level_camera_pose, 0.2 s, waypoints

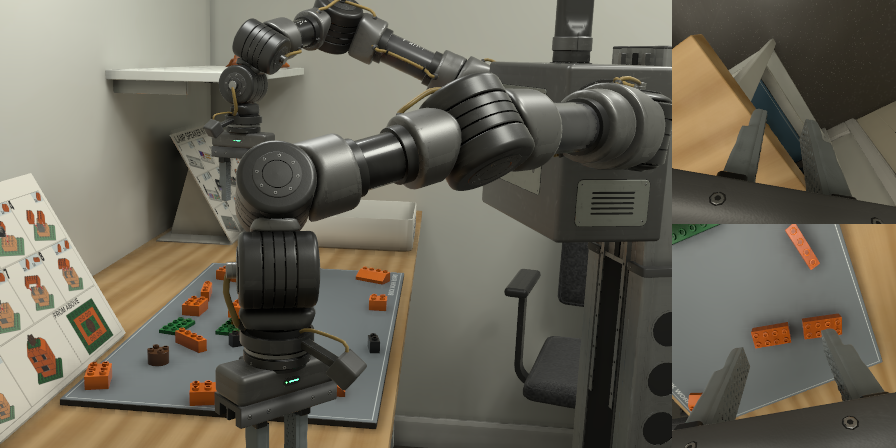R -170 266 1541, 0 100 0, -94 0 35, 61. L -49 404 740, 0 100 0, -78 0 -63, 30. Base. Camera 1242, 0 20 98, 100 -2 0
R458567635500600500406500535061 L488601435500600500422500437030 B500500500

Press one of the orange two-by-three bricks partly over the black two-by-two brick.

L487601435500600500421500439030 B500500466
